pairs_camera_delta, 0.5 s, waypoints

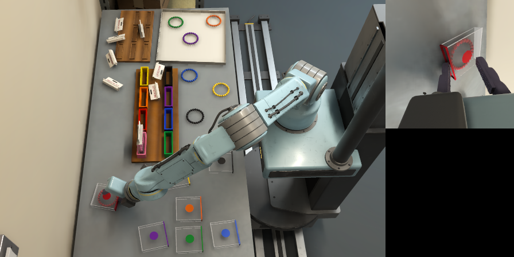R -231 218 1354, -59 33 74, -79 -44 -43, 46. Base. Camera 1281, 0 -53 -85

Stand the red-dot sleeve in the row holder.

position x=+4 y=+1 z=-4 rotation rx=+3.0 ry=-15.6 rz=+9.8 grip=-28 | base forward=+0 left=+0 turn_left=+0.0
